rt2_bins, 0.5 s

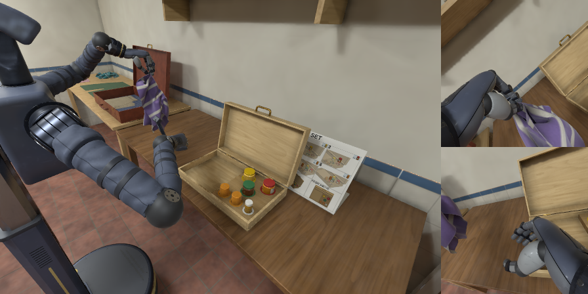R 480 -117 212, 20 79 -59, 97 -24 1, 44, tips 15 17 124, 21 77 125, 4 77 125, -12 78 122, -28 80 109. L 531 74 495, 38 -14 -91, -86 31 -41, 0, tips 15 -36 125, 21 -49 125, 6 -50 126, -12 -47 122, -28 -49 109. Base. Camera -29 -849 708, 65 56 -51, 66 -75 2

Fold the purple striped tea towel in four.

0 128 129 127 131 130 123 136 128 128 128 128 128 128 128 128 128 128 128 128 128 128 128 126 125 133 127 125 127 255 128 128 128 128 128 128 128 128 128 128 128 128 128 128 128 128 128 128
